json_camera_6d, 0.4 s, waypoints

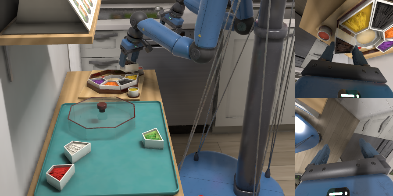R 96 -313 1901, -32 76 56, -66 -60 44, 94. L -89 -165 1695, -24 71 66, -75 29 -59, 56. Base. Camera 1479, 0 -90 -44
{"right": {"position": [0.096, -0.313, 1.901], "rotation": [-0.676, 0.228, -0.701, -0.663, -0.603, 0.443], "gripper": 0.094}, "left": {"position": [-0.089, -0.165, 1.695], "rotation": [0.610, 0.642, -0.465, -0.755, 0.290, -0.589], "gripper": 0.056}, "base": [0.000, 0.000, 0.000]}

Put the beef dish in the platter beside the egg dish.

{"right": {"position": [0.096, -0.313, 1.901], "rotation": [-0.676, 0.228, -0.701, -0.663, -0.603, 0.443], "gripper": 0.094}, "left": {"position": [-0.091, -0.151, 1.701], "rotation": [0.611, 0.641, -0.464, -0.753, 0.291, -0.590], "gripper": 0.048}, "base": [0.000, 0.000, 0.000]}
